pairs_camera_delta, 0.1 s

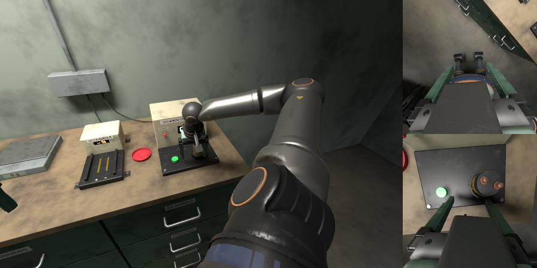R -31 83 696, -3 64 77, 99 -9 11, 76. L -257 105 175, 0 81 58, 45 -52 73, 80. Camera 1356, 0 -81 -58

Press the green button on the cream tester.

R: position x=-30 y=+3 z=-4 rotation rx=-0.3 ry=+0.6 rz=+0.5 grip=-40 | L: position x=+0 y=+0 z=+0
